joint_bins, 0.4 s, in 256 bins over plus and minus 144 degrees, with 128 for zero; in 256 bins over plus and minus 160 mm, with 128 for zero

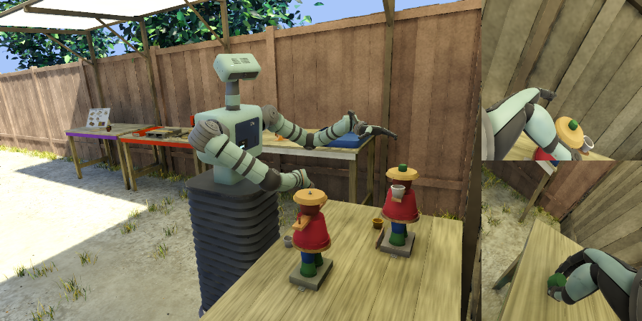R joints 58 -12 -89 66 39 -56 63, 291 254 42, 1 0 -100, 50 87 0, 21, tips 13 22 104, 18 55 105, 3 56 105. L joints 30 49 -6 107 76 -47 88, 575 223 411, 33 -91 -26, -94 -34 0, 81, tips 13 28 93, 18 -106 95, 3 -106 94. Torso joints 289. Base. Camera 846 -1110 728, -56 78 -28, 82 56 -8

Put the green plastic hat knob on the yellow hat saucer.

139 135 129 143 138 120 135 20 128 128 128 128 128 128 128 128 128 128 128 128 128 128 128 128 255 128 128 128 128 128 128 128 128 128 128 128 128 128
